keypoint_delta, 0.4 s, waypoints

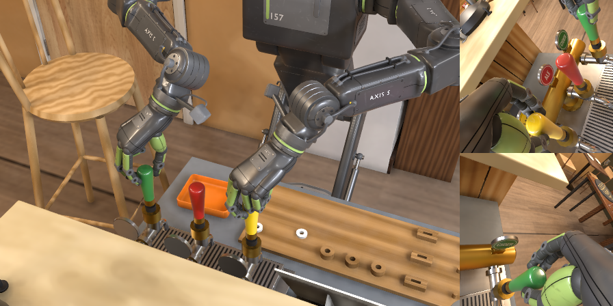R -175 733 804, 0 100 1, -90 0 -44, 22, tips 16 28 124, 24 66 125, 6 65 126, -10 40 61, -21 40 55. L 25 733 713, 0 100 1, 89 -1 45, 22, tips 14 -29 124, 24 -66 125, 7 -66 125, -10 -41 61, -21 -40 54. Base. Camera 985, -1 65 76, 100 2 0

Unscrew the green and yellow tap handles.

R500499500474500506526501493t502531488i498485495m500484493r500501496l500501497 L500499500473501506525500494t504471488i497515495m499515494r500499496l500499497 B500500500
